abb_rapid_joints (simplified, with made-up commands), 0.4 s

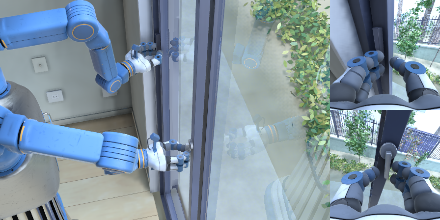R joints 31 81 13 108 -19 -92 45, 556 -206 1012, 98 -15 -9, -13 -98 17, 21, tips 0 -22 115, 15 22 117, -15 22 117. L joints -12 84 -26 95 31 -81 93, 628 238 1047, 92 39 -3, 39 -92 0, 10, tips 0 21 117, 16 -11 116, -16 -12 116. Torso joints 402. Camera 153 -1141 2367, 23 62 -75, 93 -36 -1
T_ROB_R: MoveAbsJ [31.5,80.9,12.7,108.4,-18.6,-92.4,45.4], v10, fine, tool0;
T_ROB_R: g_MoveTo 21.1;
T_ROB_R: Set_thumb [0.0,-22.2,115.2];
T_ROB_R: Set_index [15.3,21.5,116.7];
T_ROB_R: Set_middle [-15.3,21.5,116.7];
T_ROB_L: MoveAbsJ [-11.6,84.2,-26.5,94.6,30.9,-81.0,93.1], v10, fine, tool0;
T_ROB_L: g_MoveTo 9.8;
T_ROB_L: Set_thumb [0.0,20.8,116.9];
T_ROB_L: Set_index [15.9,-11.4,116.1];
T_ROB_L: Set_middle [-15.7,-11.8,116.3];
Set_torso [402.2];

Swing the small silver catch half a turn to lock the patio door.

T_ROB_R: MoveAbsJ [30.8,81.6,12.0,106.0,-18.8,-92.2,44.5], v30, fine, tool0;
T_ROB_R: g_MoveTo 9.6;
T_ROB_R: Set_thumb [0.0,-15.9,115.7];
T_ROB_R: Set_index [15.3,15.1,117.4];
T_ROB_R: Set_middle [-15.3,15.1,117.4];
T_ROB_L: MoveAbsJ [-15.4,80.1,-24.8,108.0,32.5,-83.0,95.9], v150, fine, tool0;
T_ROB_L: g_MoveTo 30.2;
T_ROB_L: Set_thumb [0.0,26.8,116.0];
T_ROB_L: Set_index [15.5,-26.5,117.5];
T_ROB_L: Set_middle [-15.5,-25.8,117.6];
